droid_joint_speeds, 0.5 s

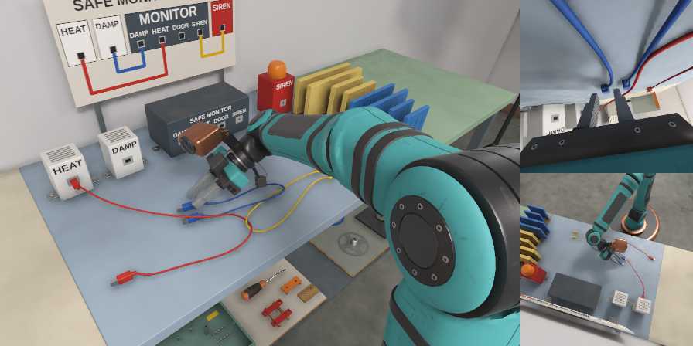R joints 39 3 115 54 80 -118, 609 -210 29, 40 70 -59, -87 49 0, 27. Camera 166 212 579, 43 -66 -62, -82 -57 4

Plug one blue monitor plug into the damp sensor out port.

[0.00, 0.01, 0.01, 0.01, 0.00, -0.01, 0.75]
